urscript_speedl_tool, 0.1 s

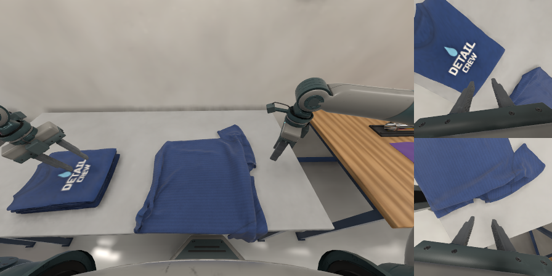R 280 456 332, 0 100 0, 50 0 86, 50. L -507 464 289, 15 99 9, 66 -16 73, 50. Base. Head 0 48. Camera 1434, 0 74 67, 100 0 0

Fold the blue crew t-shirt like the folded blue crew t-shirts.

speedl(in_tool([0.003, -0.001, -0.001, 0.00, 0.00, 0.00]), a=5) # right
rq_move(154) # right
speedl(in_tool([-0.030, 0.066, 0.071, -0.09, -0.16, 0.22]), a=5) # left
rq_move(154) # left
set_base([0.000, 0.000, 0.00])
set_head([0.00, 0.00])
